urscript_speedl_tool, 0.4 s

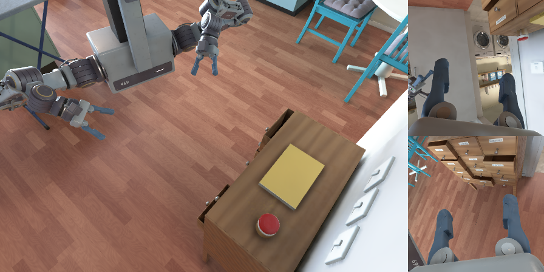R -293 641 476, 81 59 -3, -18 19 -96, 72. L 10 641 711, -14 53 -84, 87 -34 -36, 72. Base. Camera 836, 1 83 56, 100 -1 0

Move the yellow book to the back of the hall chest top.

speedl(in_tool([0.000, 0.000, 0.000, 0.00, 0.00, 0.00]), a=5) # right
rq_move(0) # right
speedl(in_tool([0.000, 0.000, 0.000, 0.00, 0.00, 0.00]), a=5) # left
rq_move(0) # left
set_base([0.041, 0.015, -0.606])
